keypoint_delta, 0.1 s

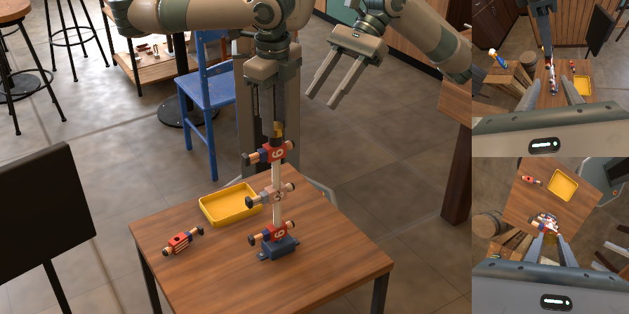R 43 605 930, 0 100 0, 66 0 75, 35. L 153 597 1021, -60 64 -48, -63 0 78, 54. Base. Camera 978, -4 59 81, 100 6 0

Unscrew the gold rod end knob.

R499500501522500527478500472 L500500500502500497496500504 B500500500
